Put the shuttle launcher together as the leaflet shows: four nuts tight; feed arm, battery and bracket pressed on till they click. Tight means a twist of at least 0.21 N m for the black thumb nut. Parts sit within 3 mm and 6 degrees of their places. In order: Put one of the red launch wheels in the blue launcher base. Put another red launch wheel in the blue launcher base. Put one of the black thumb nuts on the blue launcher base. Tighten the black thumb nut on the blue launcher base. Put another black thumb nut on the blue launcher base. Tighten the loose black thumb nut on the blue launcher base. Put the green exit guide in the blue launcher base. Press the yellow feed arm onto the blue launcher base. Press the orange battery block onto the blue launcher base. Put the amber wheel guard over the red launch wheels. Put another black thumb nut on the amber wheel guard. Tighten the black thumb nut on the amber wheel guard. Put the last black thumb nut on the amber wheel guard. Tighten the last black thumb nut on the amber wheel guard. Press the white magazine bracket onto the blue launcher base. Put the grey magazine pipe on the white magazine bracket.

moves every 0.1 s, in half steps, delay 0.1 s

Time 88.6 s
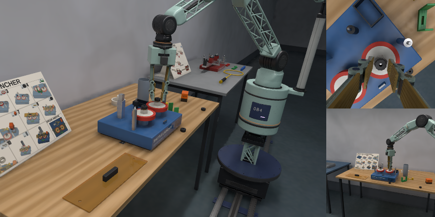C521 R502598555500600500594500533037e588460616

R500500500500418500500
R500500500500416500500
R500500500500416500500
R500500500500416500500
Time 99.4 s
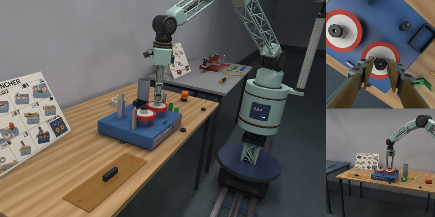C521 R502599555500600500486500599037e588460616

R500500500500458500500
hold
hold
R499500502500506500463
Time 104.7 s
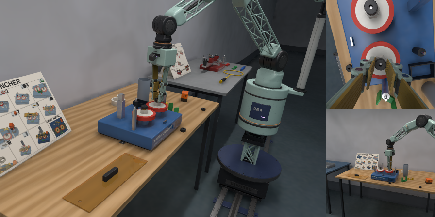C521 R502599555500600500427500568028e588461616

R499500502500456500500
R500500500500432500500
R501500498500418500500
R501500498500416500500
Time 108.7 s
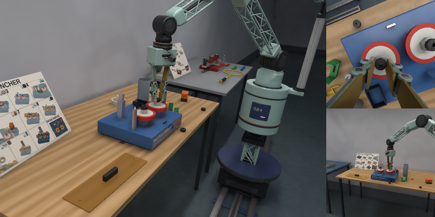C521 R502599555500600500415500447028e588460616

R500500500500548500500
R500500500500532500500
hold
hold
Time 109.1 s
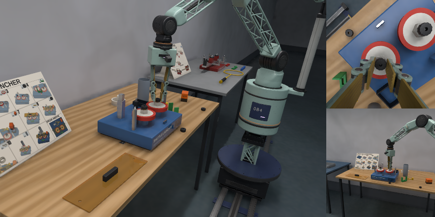C521 R502599555500600500404500471028e588460616

hold
R500500500500526500500
R500500500500552500500
R500500500500564500500
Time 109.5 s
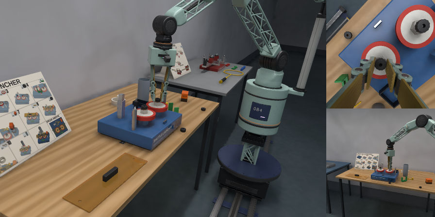C521 R502599555500600500401500484028e588460616

R500500500500562500500
R500500500500548500500
R500500500500532500500
R500500500500524500500
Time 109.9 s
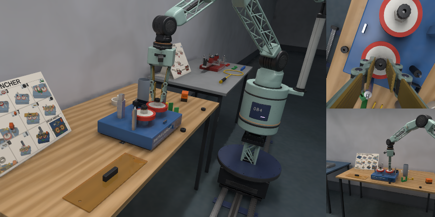C521 R502599555500600500402500522029e588461616

R500500500500522500500
R500500500500522500500
R500500500500522500500
hold
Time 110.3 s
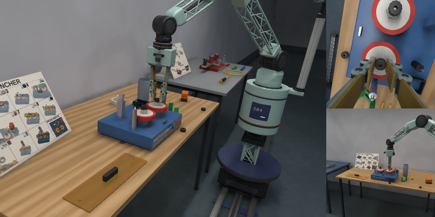C521 R502599555500600500407500536028e588461616

R500500500500500500500
hold
hold
hold
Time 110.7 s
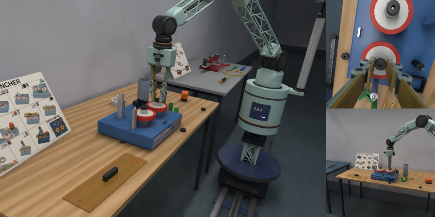C521 R502599555500600500407500537028e588461616

hold
R500500500500520500500
R500500500500542500500
R500500500500554500500
R500500500500552500500
R500500500500534500500
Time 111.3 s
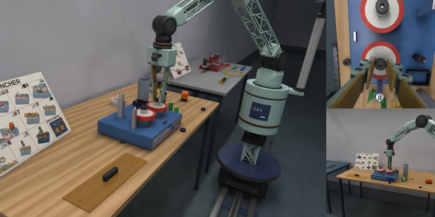C521 R502599555500600500418500558029e588461616

hold
hold
hold
R500500500500500500517
hold
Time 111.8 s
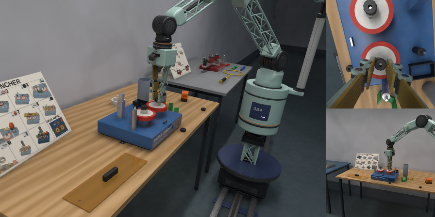C521 R502599555500600500428500569028e588461616

hold
hold
hold
hold
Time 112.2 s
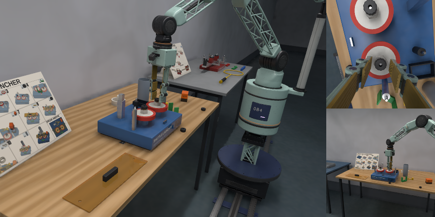C521 R502599555500600500428500569045e588461616

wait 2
R500492500
R500482500
R500464500
R500454500
R500446500
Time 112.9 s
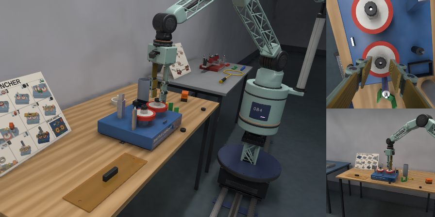C521 R502597555500600500428500569045e589459617

R500448500
R500460500
R500476500
R500492500
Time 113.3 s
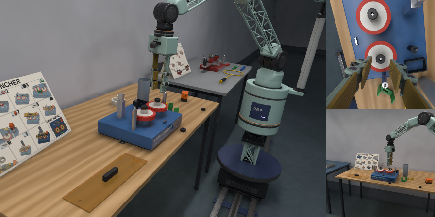C521 R502586555500600500428500569045e591455619

hold
R500500500
hold
B499500500
B493500500
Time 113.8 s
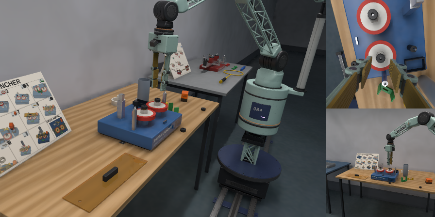C521 R502584555500600500428500569045e591455619

B481500500
B467500500
B455500500
B446500500
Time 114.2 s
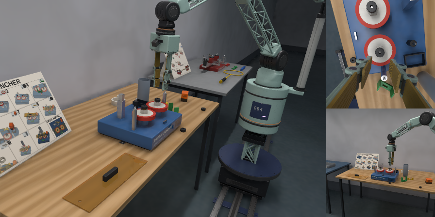C521 R505584561500600501428500569045e594455625

B441499500
B440499500
B442500500
B448500501
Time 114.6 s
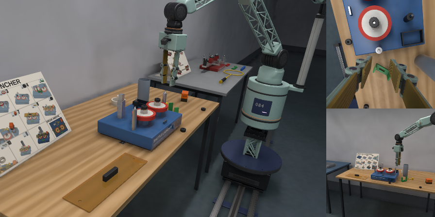C521 R514584580500600500428500569045e605455646

B458499501
B470500500
B484500500
hold
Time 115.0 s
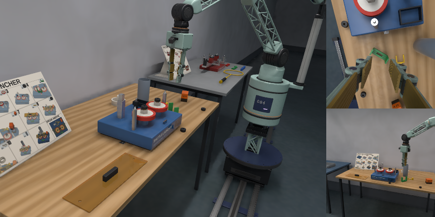C521 R524584599500600500428500569045e613455663

hold
hold
hold
hold
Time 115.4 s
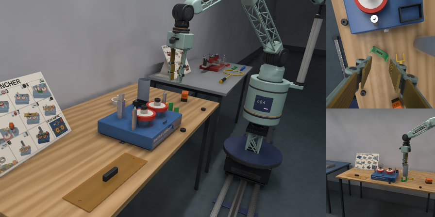C521 R524584600500600500428500569045e614455664

hold
R501500498500494500540
R504502497499486502540
R506504496496474503540
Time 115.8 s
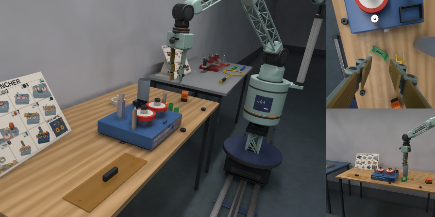C521 R524584600500600500426500567046e614455664

R510506494496464503540
R513508491495452502540
R518510487494442504527
R524510488492434503500
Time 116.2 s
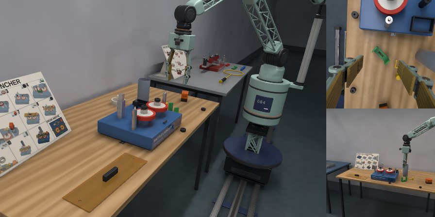C521 R527586598499600497409500542095e615453664

R530510486493432501500
R536512487493432501500
R542512488491432500500
R548510493490432497500
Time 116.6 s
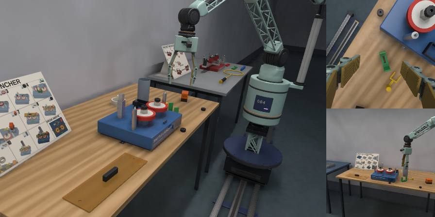C521 R534588595500600491400499493104e618450665

R551510497491434496500
R555510501494432495500
R558512505494432495500
R562512511495432493500
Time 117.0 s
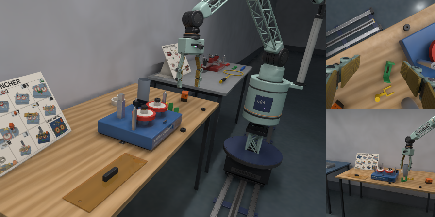C521 R544590595506599488416499446104e621447666

R563512518496432491500
R561512526496432489500
R560512532496432489500
R558510540499432488500
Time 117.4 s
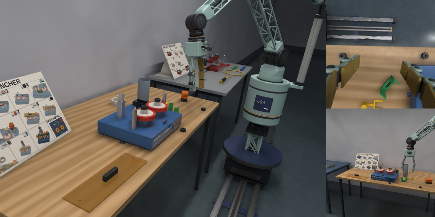C521 R556593598515598489446499416104e622445667

R557510547499432488500
R551512555501432489500
R545512561503432490500
R539512565505432489500
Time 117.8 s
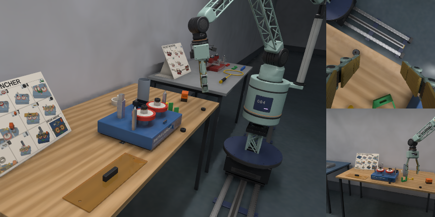C521 R569595609524597499499499400104e624444668

R530512569505432489500
R521512573507432490500
R514510574508432493500
R503512573508432493500
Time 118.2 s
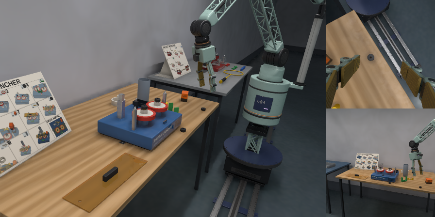C521 R575598624527595513547499412104e625443668

R494510575510430494500
R483512574512430495500
R476510566513432497500
R464510563512432499500
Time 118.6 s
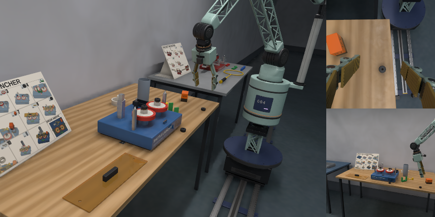C521 R573600638520594529584498446104e625442668

R458510557512430499500
R449510548511430501500
R443512538512430504500
R435510528511430505500
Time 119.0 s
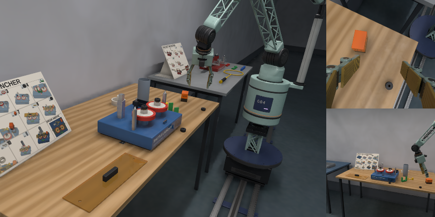C521 R564603649505592540600498492104e626442667

R433510518511430505500
R430510505510430507500
R430510492509430509500
R430510478506430510500
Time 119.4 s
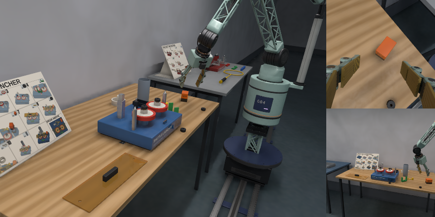C521 R552605653486589543593498535104e627442666

R432510466506430510500
R438510455504430511500
R442508442503430513500
R451508433501430512500
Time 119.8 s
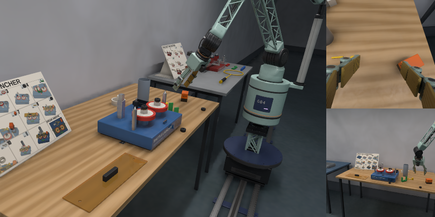C521 R537608645461586532560498580104e627443665

R459510421501430512500
R473510419499436511500
R484508416497440510500
R494506423496446507500
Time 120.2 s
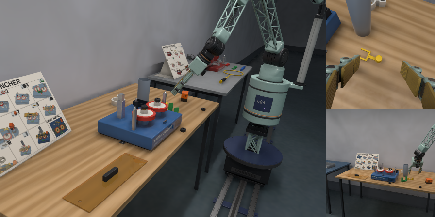C521 R530610630445583512518498598104e628443663

R501506431495452506500
R505504437493458505500
R508504439494462504500
R509504442496464504500
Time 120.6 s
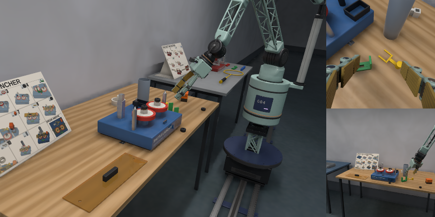C521 R531612616441581492485499599104e628443663

R510504445496466504500
R510504454495470502500
R509502464496478500500
R505500476496486500500
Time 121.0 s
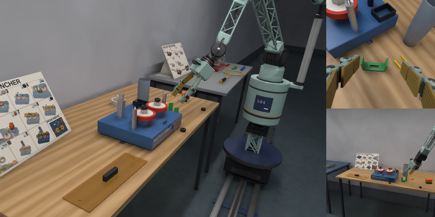C521 R533613606443579479464499593104e627444662

hold
hold
hold
hold
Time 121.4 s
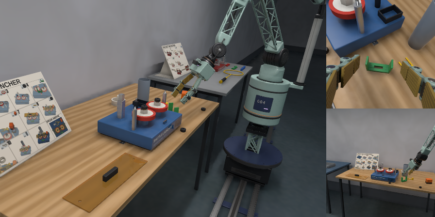C521 R534613604444579476460500592104e627444663

hold
hold
R499500497
hold
hold
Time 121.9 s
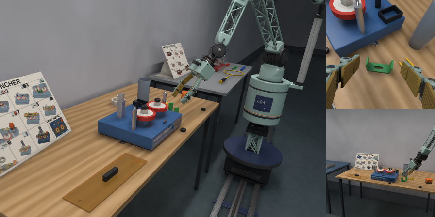C521 R533613604444579475460500592104e627444663

hold
R498506499
R495516497
R489532495
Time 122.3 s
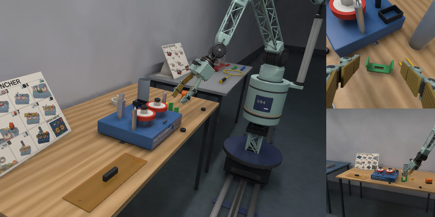C521 R533614603444579475460500592104e627445663

R487542494
R485550495
R483552494
R486544493
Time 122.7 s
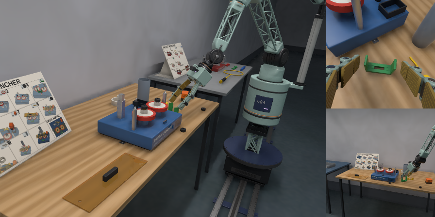C521 R531621602444579475460500592104e622451659

R489532495
R495518497
R496512498500498500460
R498506499500498500460
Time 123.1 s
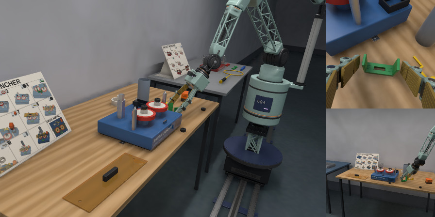C521 R528629601444579475460500592104e617457656

R497502501500500500460
R500500500499500502460
R500498500499500502460
R500500500500500500490
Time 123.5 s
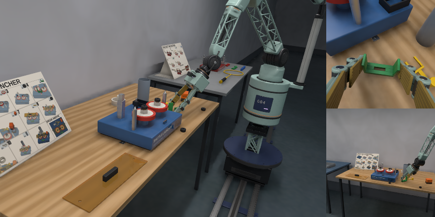C521 R528630601444579475459500591081e617458656

R500500500501500498490
R500500500500500500490
hold
R500500500
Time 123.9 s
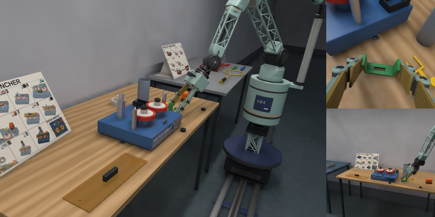C521 R528630601444579475459500591080e617457656

hold
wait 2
R500490500
R501478498
R499458493501504498500
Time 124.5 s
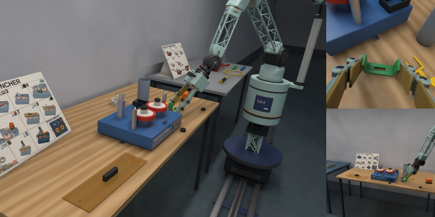C521 R528629601444579475459500591080e617457656

R496444485501506498500
R496438480503508499500
R495438475502508501500
R496442473501510503500
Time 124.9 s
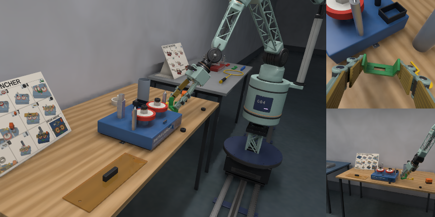C521 R527618599443579477463500593080e623451658

R494444472499510502500
R494446472500510500500
R493450470500510500500
R496450469500510500500
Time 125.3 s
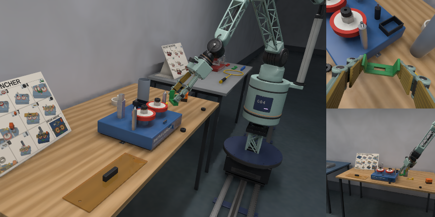C521 R526607593442579481469500595080e629446658

R494448468499512502500
R492444462499514502500
R490440453501518503500
R489434445502520501500
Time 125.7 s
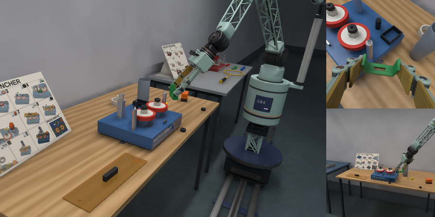C521 R525596586440579486477500597080e634444656

R487438428502526501500
R481444408501532503500
R479466395500536504500
R480488398499536506500
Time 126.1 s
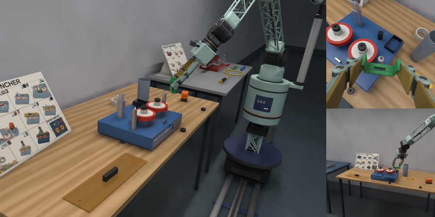C521 R522583571440580497495500600080e637448647

R478506402499534506500
R481514414500530509500
R481520426500526509500
R481524430498522508500
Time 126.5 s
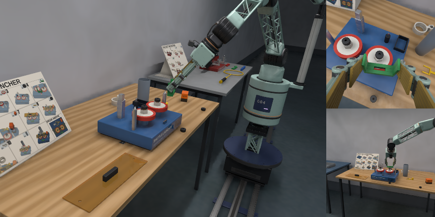C521 R519582551442581513521498598080e634470628

R482528437499520506500
R486534448499518506500
R488538453499516506500
R487544460499514506500
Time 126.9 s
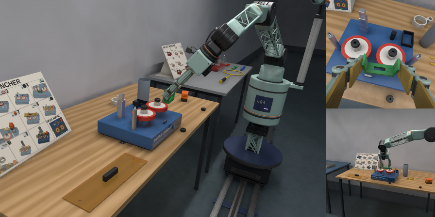C521 R517587538444580522536499593080e630494614

R488560470502512505500
R489566481502508505500
R494560490
R496546498
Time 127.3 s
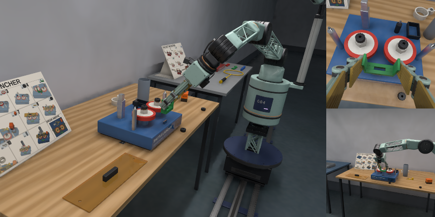C521 R515598531446580527544499590080e627517606

R498530499
R497518501
hold
hold
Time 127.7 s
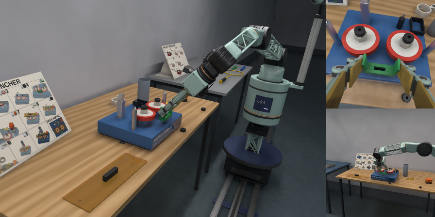C521 R515606531444578528544499590080e627521605

hold
hold
R500502500
R501506498
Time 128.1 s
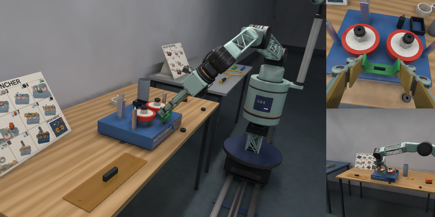C521 R515606531444579527544500590080e627520605

R501510498498500499500
R500512500
R500512500
R500512500500498500500
